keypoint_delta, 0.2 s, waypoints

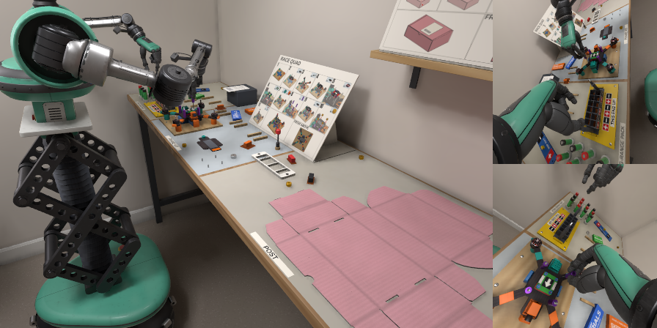R -228 384 1344, 0 100 -3, -47 3 88, 3, tips 15 37 124, 24 55 126, 6 55 126, -10 42 56, -22 42 51. L -434 309 1525, 0 100 0, -92 0 38, 21, tips 15 -22 125, 15 -72 126, 6 -43 74, -10 -40 66, -22 -39 60. Base. Camera 494, 0 47 88, 100 1 0

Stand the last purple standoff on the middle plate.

R499506500497501505502501497t501509497i499495498m500496498r500500500l500500500 L500500499496500503504500500t500500500i500500500m500500500r500500500l500500500 B501500500
